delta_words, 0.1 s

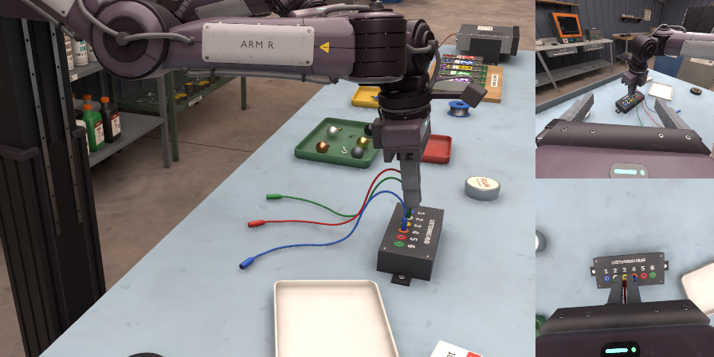R 202 369 743, 16 99 -5, -35 0 -94, 7. L 134 212 962, 41 26 -87, -91 7 -41, 110. Camera 446, 0 42 91, 100 0 0

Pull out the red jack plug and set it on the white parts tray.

R right 0 tipaway 0 close 7 L tipaway 0
